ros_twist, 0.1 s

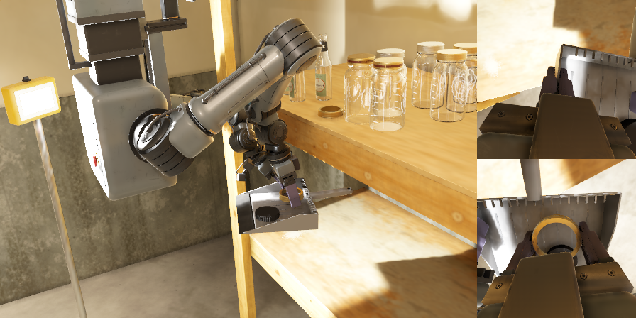R 408 -128 361, 22 -7 -97, -26 -97 1, 70. L 478 6 326, 57 -27 -77, -39 -92 4, 7. Base. Camera -239 -1264 1004, 37 85 -37, 90 -43 -8

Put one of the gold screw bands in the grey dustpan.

right_twist: {linear: {x: 0.008, y: 0.010, z: -0.101}, angular: {x: 0.00, y: 0.00, z: 0.00}}
right_gripper: {position: 0.063}
left_twist: {linear: {x: 0.000, y: 0.000, z: 0.000}, angular: {x: 0.00, y: 0.00, z: 0.00}}
left_gripper: {position: 0.000}
cmd_vel: {linear: {x: 0.000, y: 0.000}, angular: {z: 0.00}}
